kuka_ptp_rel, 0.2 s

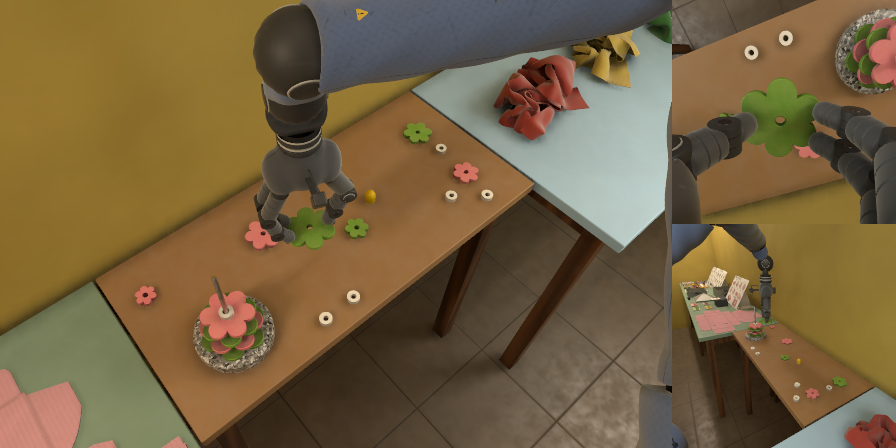R joints 8 120 -10 115 -77 26 89, 492 -681 200, -1 -1 -100, 91 41 -1, 48, tips 0 -36 176, 15 35 178, -15 35 178. Torso joints 545. Base. Camera 378 -192 893, 8 -57 -82, -99 -13 0

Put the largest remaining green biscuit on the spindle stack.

PTP_REL {A1 -5.94, A2 3.83, A3 5.55, A4 -0.41, A5 3.01, A6 3.24, A7 5.97}
GRIP(32.8)
